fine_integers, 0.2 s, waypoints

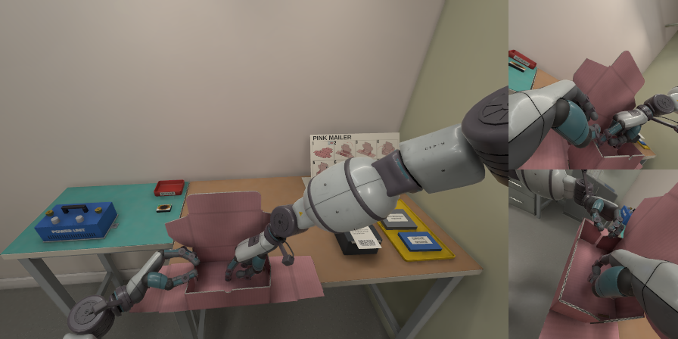R 619 86 22, -2 -9 -100, 2 100 -9, 0, tips 44 95 117, 40 136 150, 8 50 80. L 566 256 86, 26 -95 -20, -95 -20 -25, 14, tips 24 -46 150, 30 -76 152, 7 -85 154. Base. Head 9 32. Camera 191 14 685, 84 14 -53, 16 -99 0
61853,8644,2166,-326,-31232,1388,0,4403,9546,11734,4030,13612,14957,768,5027,8034,56585,25628,8594,14463,-14442,14410,1389,2387,-4619,14997,2957,-7556,15215,695,-8539,15394,0,0,0,1626,5632

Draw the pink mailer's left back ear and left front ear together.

61824,8506,1344,-296,-31202,2075,0,4496,9582,11720,3995,13023,15155,768,5029,8025,56666,25542,7839,14433,-14401,14267,825,2258,-4775,15025,2957,-7342,15246,594,-8033,15298,3,-2,0,1622,5632
